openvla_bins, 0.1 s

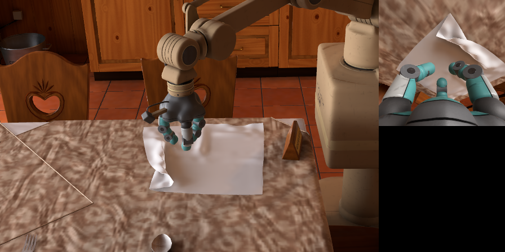R -13 28 1481, 5 88 47, -20 -46 87, 31, tips 0 -26 119, 22 13 119, -22 13 119. Camera 1603, -5 -88 -47

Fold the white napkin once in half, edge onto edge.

126 131 127 126 118 125 59 128 128 128 128 128 128 128 128 128
